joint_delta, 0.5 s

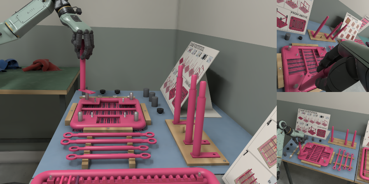R joints -31 -10 138 -33 -104 44, 419 87 221, 0 -1 -100, 88 -48 0, 12, tips 20 40 148, 31 71 150, 8 70 149, -14 51 67. Torso joints 764. Base. Camera 832 -946 372, -16 95 -27, 98 18 3

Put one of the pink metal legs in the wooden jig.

R477511479495505532488t501516495i498490497m500493497r500499501 B500500500
